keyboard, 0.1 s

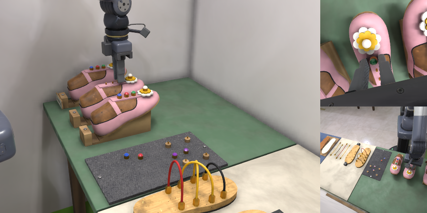R -118 375 962, 1 100 0, 48 0 -88, 20. Camera 508, 1 44 90, 100 -2 0

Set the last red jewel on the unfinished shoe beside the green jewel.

> d2 r10 s8
